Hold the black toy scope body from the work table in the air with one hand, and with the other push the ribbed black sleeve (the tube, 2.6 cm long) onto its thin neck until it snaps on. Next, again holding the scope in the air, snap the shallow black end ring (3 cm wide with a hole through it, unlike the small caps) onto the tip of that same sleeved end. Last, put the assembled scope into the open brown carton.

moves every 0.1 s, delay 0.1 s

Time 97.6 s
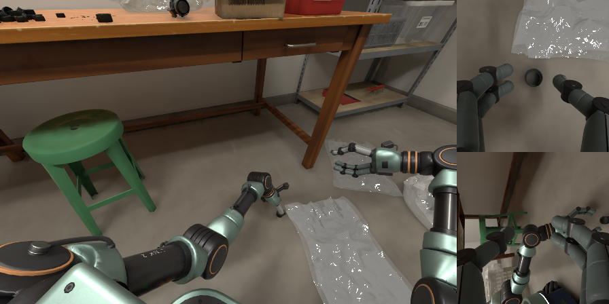C540 R588599359428543555548588493044t500469646i512530647m488530647e592600262 L557679368551586511521501402048t500533645i512469647m488468647e483615297 E525540

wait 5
L500498500
hold
hold
hold
L503516500
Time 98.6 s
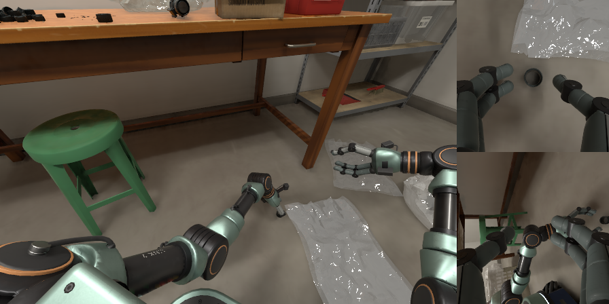C540 R588599359428543555548588493044t500469646i512530647m488530647e592600262 L557679368551585511521500402048t500533645i512469647m488468647e483615297 E525540

L506532500
L504533500
L502518500
L500507500
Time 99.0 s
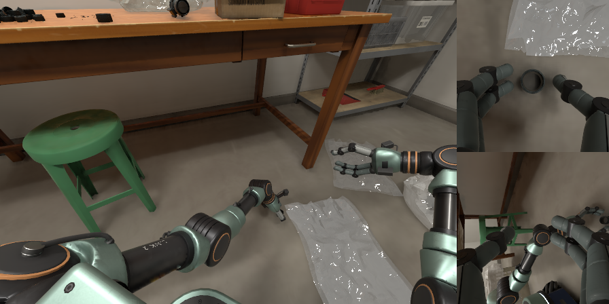C540 R588599359429543555548588493044t500469646i512530647m488530647e592600262 L559689368551585511521500402048t500533645i512469647m488468647e485610302 E525540

hold
hold
hold
L499499498t500496500i500505500m500505500
L498499497499500501500
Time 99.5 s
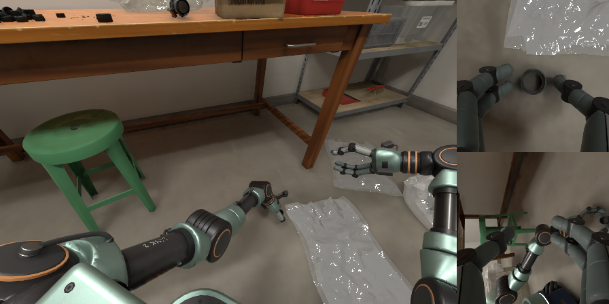C540 R588599359428543555548588493044t500469646i512530647m488530647e592600262 L559691368551585511521500402048t500533645i512469647m488468647e485609304 E525540

Lt500496500i500505500m500505500
L499498499500500500500t500496500i500505500m500505500
Lt500496500i500505500m500505500
Lt500496500i500505500m500505500
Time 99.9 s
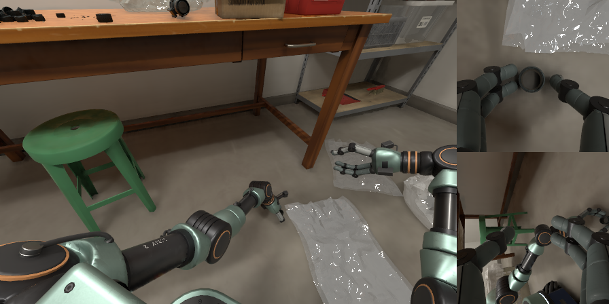C540 R588599359428543555548588493044t500469646i512530647m488530647e592600262 L559691368550586511521500402038t500529645i512474646m488474647e485609303 E525540

Lt500496500i500505500m500505500
Lt500496500i500505500m500505500
Lt500496500i500505500m500505500
Lt500501500i500505500m500505500
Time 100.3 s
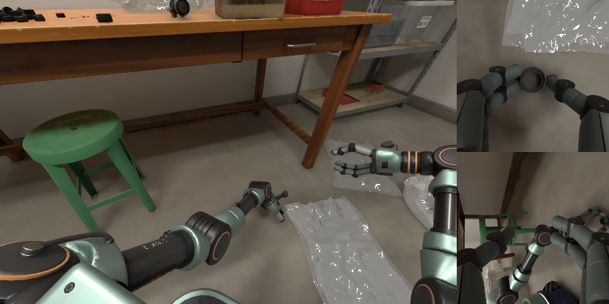C540 R588599359428543555548588493044t500469646i512530647m488530647e592600262 L559691368550586511521500402027t500524645i512480647m488480647e485610303 E525540

Lt500494498i500505498m500505498
Lt500479492i500515494m500515494
Lt500466483i500523489m500523489
Lt500464481i500526488m500526488
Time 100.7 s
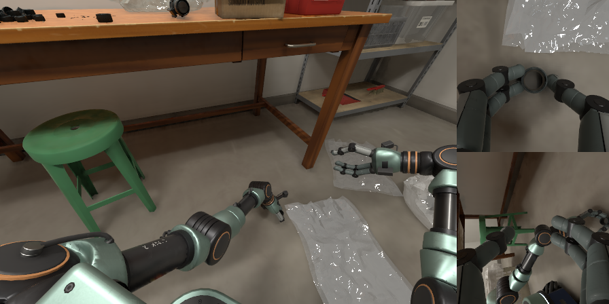C540 R588599359428543555548588493044t500469646i512530647m488530647e592600262 L559691368550586511521500402024t500523645i512483646m488483646e485610303 E525540

Lt500465481i500527487m500527487
R500496500 L500496500m500528487e500496501
R500491500e500492501 L500491500e500491501
R499484500e500485500 L500484500e500484501
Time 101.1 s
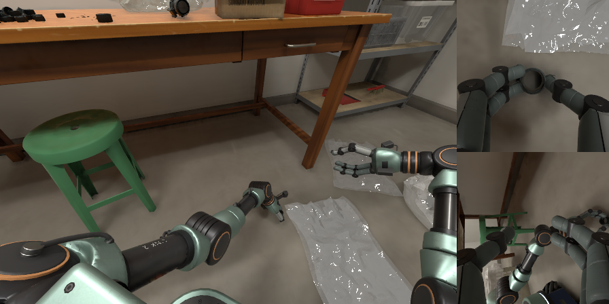C540 R588599359428543555548588493044t500469646i512530647m488530647e592600262 L559691368550586511521500402021t500521644i512483646m488482646e485610303 E525540

R499479499e500480500 L500478499e500480500
R499474499e500476501 L500473499e500479498
R500471499e501476501 L500471499e499480497
R500474500e500477501 L499474500e500479499
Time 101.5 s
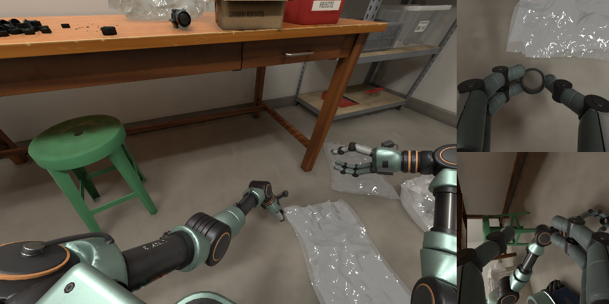C540 R588598359428543555548588493044t500469646i512530647m488530647e592598262 L559689368550586511521500402021t500521644i512483646m488482646e485609302 E525540

R500477500e500478501 L499477500e500478501
R499479500e500479501 L499478500e500478501
R499477500e500478501 L500477499e500478500
R499477499e500478500 L500477499e501476501
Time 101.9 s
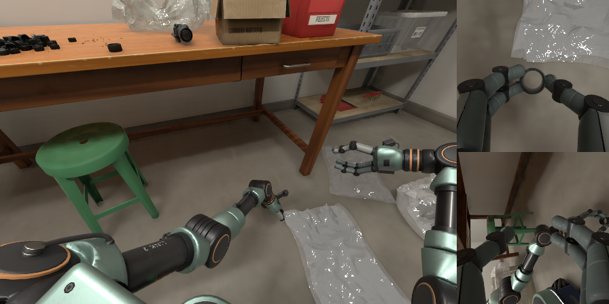C540 R588597359429543555548588493044t500469646i512530647m488530647e592599262 L559689368550586511521500402021t500521644i512483646m488482646e485611302 E525540

R500477499e500478500 L500477499e501476502
R500477499e500478500 L500476500e500477501
R500478500e500478501 L499477500e500477501
R499478500e500478500 L499478499e500477502
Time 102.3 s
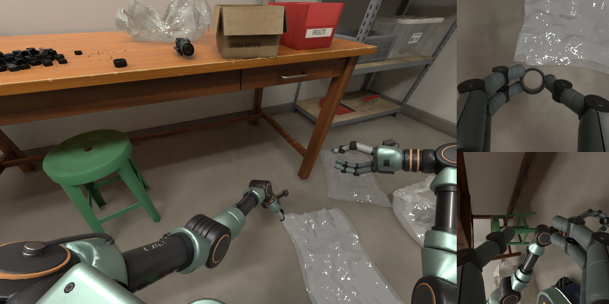C540 R588597359429543555548588493044t500469646i512530647m488530647e592599262 L559689368550586511521500402021t500521644i512483646m488482646e485611301 E525540

R499477500e500478501 L499477499e500477501
R499476499e500477500 L500476500e501476502
R499477499e500478500 L500477500e501476502
R500478499e500478500 L500478500e501477502
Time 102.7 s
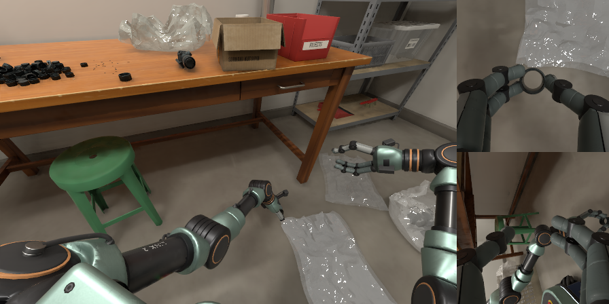C540 R588597359428543555548588493044t500469646i512530647m488530647e592599262 L559689368550586511521500402021t500521644i512483646m488482646e485611301 E525540

R500477500e500478501 L499478499e500478501
R500478500e500478500 L499478499e500477501
R499483500e499479499 L499482499e501474504
R499489499e499485499 L500488499e502477506
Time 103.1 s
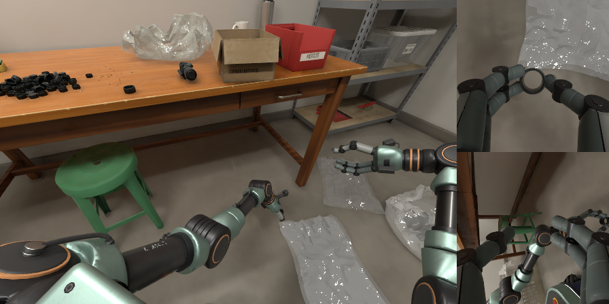C540 R588597359429543555548588493044t500469646i512530647m488530647e592598262 L559689368550586511521500402021t500521644i512483646m488482646e485609302 E525540

hold
L500497500
hold
hold
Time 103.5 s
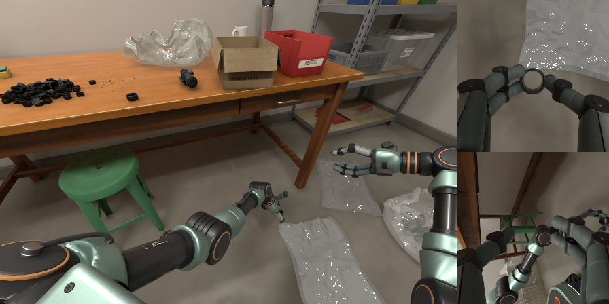C540 R588599359428543555548588493044t500469646i512530647m488530647e592600262 L559691367550586511521500402021t500521644i512483646m488482646e485609303 E525540

L499498499
hold
R499496500 L499497499
R499493500e500494501 L499493500e500493502
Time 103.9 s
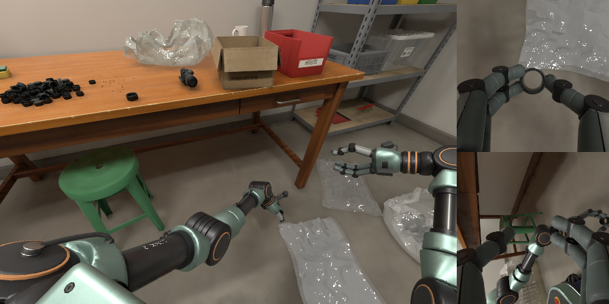C540 R588599359428543555548588493044t500469646i512530647m488530647e592600262 L559691367550586511521500402021t500521644i512483646m488482646e485610302 E525540

R499490499e500490501 L500490500e501488503
R500487499e500486500 L500485500e501483503
R500484499e500484500 L499483499e500483501
R499480500e500480501 L499480499e500479501
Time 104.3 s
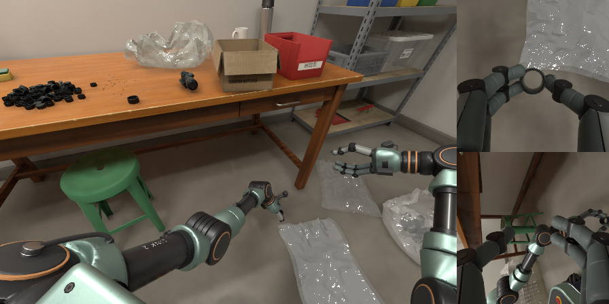C540 R588599359428543555548588493044t500469646i512530647m488530647e592600262 L559690368550586511521500402021t500521644i512483646m488482646e485610303 E525540

R499477499e500478501 L499478499e500478501
R499474500e500476501 L500474499e500478500
R500470499e501475502 L500470499e500480498
R499473499e500476502 L500472499e500480498
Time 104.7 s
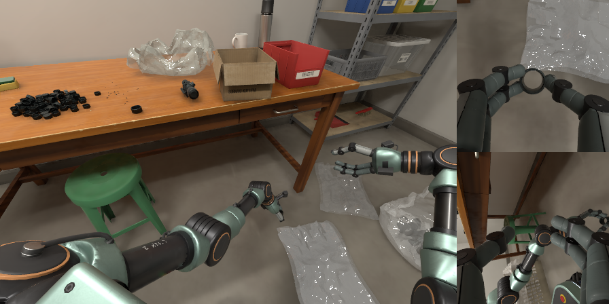C540 R588598359428543555548588493044t500469646i512530647m488530647e592599262 L559690368550586511521500402021t500521644i512483646m488482646e485610302 E525540

R499475499e500477501 L499475500e500477501
R499478500e500478501 L499477499e500477502
R500478500e500478501 L499477500e500478501
R500478499e500478501 L499478499t500467483m500529486e501478501
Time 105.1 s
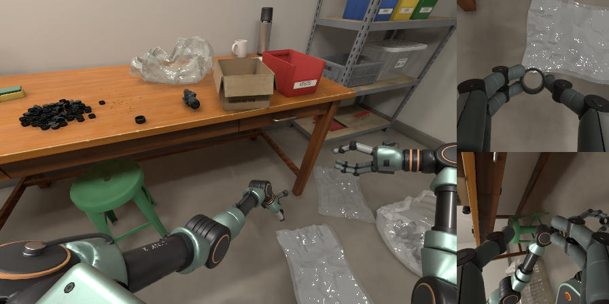C540 R588597359429543555548588493044t500469646i512530647m488530647e592599262 L559689368550586511521500402021t500521644i512483646m488482646e485611301 E525540

R499477499e500478500 L500478499e501476502
R499479499e499478500 L500478499e501476502
R499477500e500478501 L500476499e501477502
R499478499e500478501 L499477499e500477502
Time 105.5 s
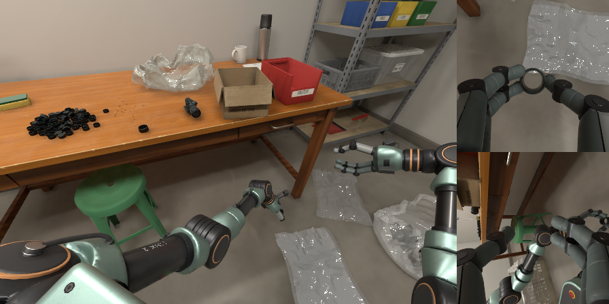C540 R588597359429543555548588493044t500469646i512530647m488530647e592599262 L559689368550586511521500402021t500521644i512483646m488482646e485611301 E525540

R499478499e500478501 L499478499e500476502
R499477499e500477501 L499477500e500476502
R500476500e500477501 L499476500e500476502
R499477499e500477501 L499477499e500477502
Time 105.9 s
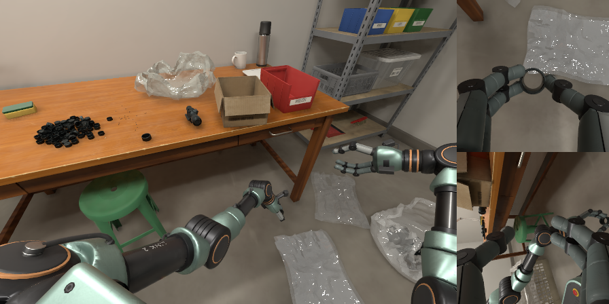C540 R588597359428543555548588493044t500469646i512530647m488530647e592598262 L559689368550586511521500402021t500521644i512483646m488482646e485610301 E525540

R499478499e500477501 L499478499e501476502
R499478499e500478501 L499478499e501476502
R499476500e500476501 L499475499e500477501
R499476499e500477501 L499476499e501476502
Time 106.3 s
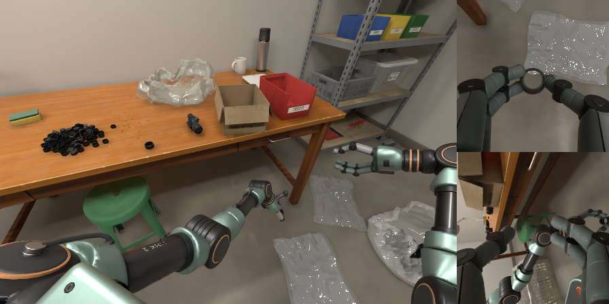C540 R588597359428543555548588493044t500469646i512530647m488530647e592599262 L559689368550586511521500402021t500521644i512483646m488482646e485611301 E525540

R499475499e500476501 L500475499e501476502
R500477499e500477501 L500476499e501476502
R500478500e500477501 L499477499e501476502
R499477500e500477501 L499477499e500476502
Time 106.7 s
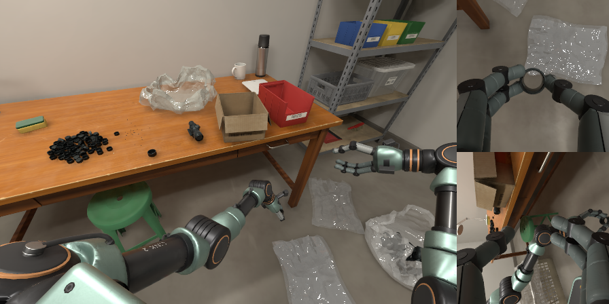C540 R588597359428543555548588493044t500469646i512530647m488530647e592598262 L559689367550586511521500402021t500521644i512483646m488482646e485610301 E525540

R499477499e500477501 L499477500e501476503
R499478499e500478501 L499478499e501476503
R499478499e500478501 L499478499e501476502
R499477499e500477501 L499476499e501476502
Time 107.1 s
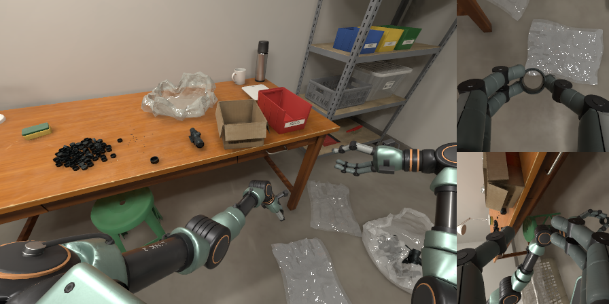C540 R588597359428543555548588493044t500469646i512530647m488530647e592599262 L559689367550586511521500402021t500521644i512483646m488482646e485611301 E525540

R499476499e500476501 L499476499e501475502
R499476499e500477501 L499476499e501476502
R499477499e500477501 L499476499e501476502
R499477499e500477501 L499476499e501476502
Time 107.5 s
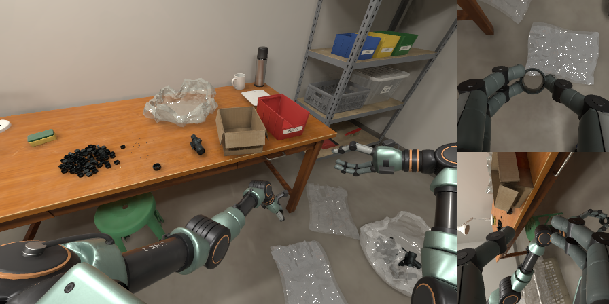C540 R588597359428543555548588493044t500469646i512530647m488530647e592599262 L559689367550586511521500402021t500521644i512483646m488482646e484611301 E525540

R499477499e500476501 L499477499e501475503
R499477499e500476501 L500477499e501475503
R499476500e500476501 L499476499e501476502
R499476499e500476501 L499476499e501476502
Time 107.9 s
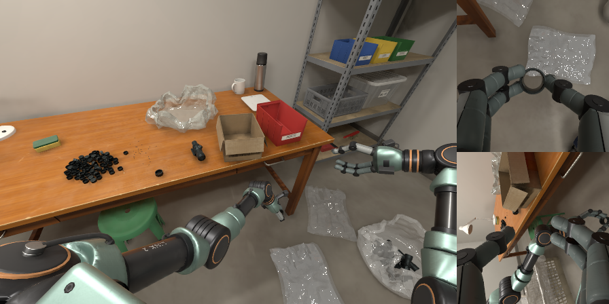C540 R588597359428543555548588493044t500469646i512530647m488530647e592599262 L559689367550586511521500402021t500521644i512483646m488482646e484611301 E525540

R499477499e500477501 L499477499e501475503
R499480499e500478500 L499479499e501474504
R499483500e499478500 L499482499e502472507
R499486499e499483500 L499486499e501477506
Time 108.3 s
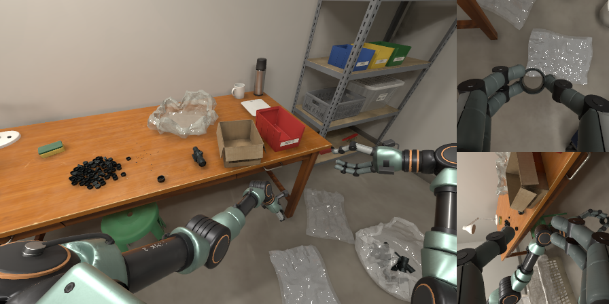C540 R588597359429543555548588493044t500469646i512530647m488530647e592599262 L559689367550586511521500402021t500521644i512483646m488482646e485611301 E525540

R499490499e500488501 L499489500e501485504
R500494499e500494501 L499493499e501493502
L499496499
R499497499
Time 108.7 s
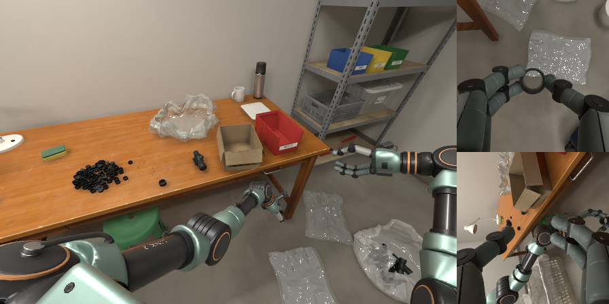C540 R588599359428543555548588493044t500469646i512530647m488530647e592600261 L559691368550586511521500402021t500521644i512483646m488482646e485610302 E525540

hold
hold
hold
R498504498507501497500 L501480500494498497500
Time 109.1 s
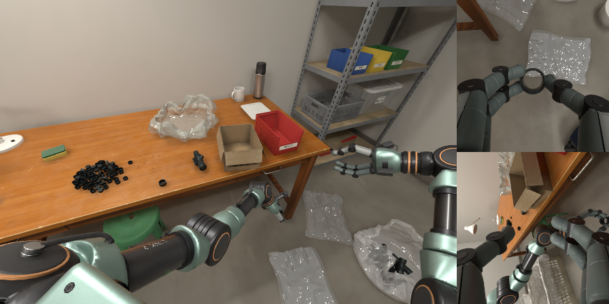C540 R588599359428543555548588493044t500469646i512530647m488530647e592600261 L559691367550586511521500402021t500521644i512483646m488482646e485610302 E525540

R497510496514501494500 L503463500488496493500
R496514494518502493500 L504453502484495491500
R496512495518502493500 L504455501484496492500
R496513496518502493500 L505454502484496492500
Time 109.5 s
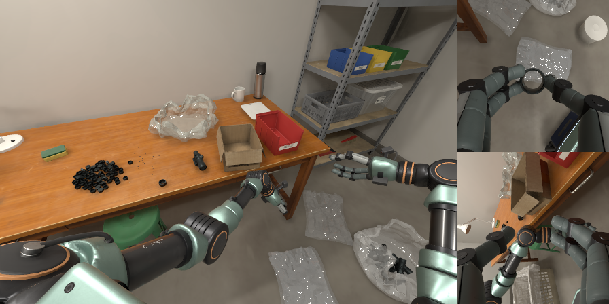C540 R587603358433537564554584508044t500469646i512530647m488530647e590607256 L560677368557582500526482405021t500521644i512483646m488482646e483610303 E525540

R496514496518501492500 L504455501484496491500
R496514495518501492500 L504455501484496491500
R496512496518501493500 L504456500484496492500
R496513496518502493500 L505454501484496492500
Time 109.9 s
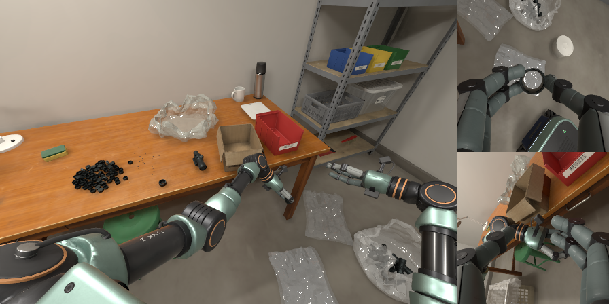C540 R586609357438528573564572527044t500469646i512530647m488530647e587615248 L563659368566573486528458413021t500521644i512483646m488482646e482606308 E525540

R497513496518502493500 L504455501484496491500
R496514496518502493500 L504456501484496491500
R496514496518501493500 L504455501484495491500
R496514496518501493500 L504456500484495492500
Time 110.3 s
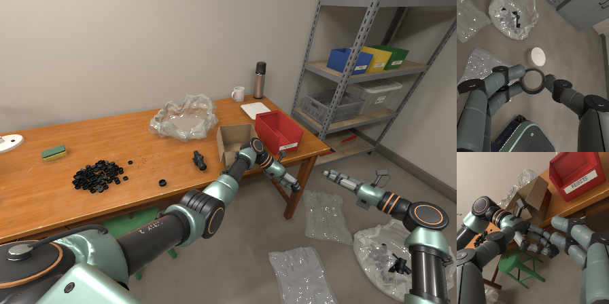C540 R585614356442514580571557542044t500469646i512530647m488530647e583621240 L565641369575561475527437427021t500521644i512483646m488482646e481602314 E525540

R497513496518502492500 L504458500485496492500
R497514496518502492500 L503467500488497493500
R496514496518501493500 L502477500492498495500
R496514496518501493500 L500489499496499498500
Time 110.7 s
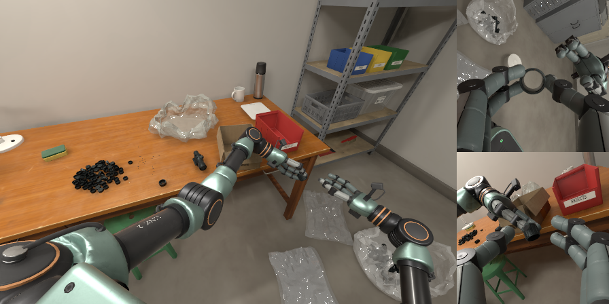C540 R584620354444500583577536552044t500469646i512530647m488530647e579625236 L567626369582548469523422442021t500521644i512483646m488482646e480598317 E525540

R496513497518501493500 L500495499
R497513497518501492500
R497513497519502492500
R497513497518502492500
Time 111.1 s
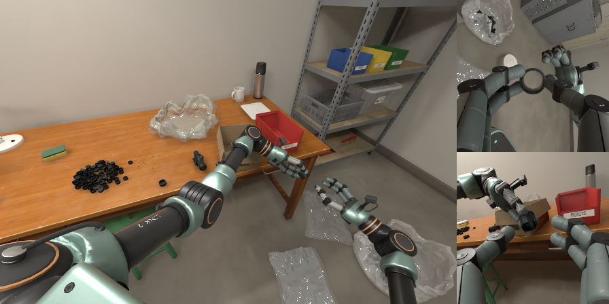C540 R583626353445484582581514557044t500469646i512530647m488530647e577626235 L568624369583546468523420444021t500521644i512483646m488482646e480597318 E525540

R496513497518501493500
R496513497518501493500
R494511500517502493500
R485502513513502494500
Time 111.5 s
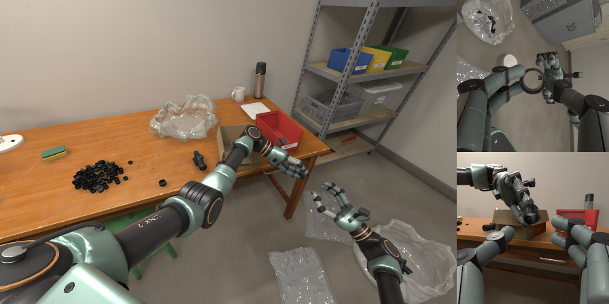C540 R581632352444468577583489555044t500469646i512530647m488530647e577623242 L568624369583546468523420444021t500521644i512483646m488482646e480597318 E525540

R477492524509501496500
R481490520
hold
R499499499500500499500
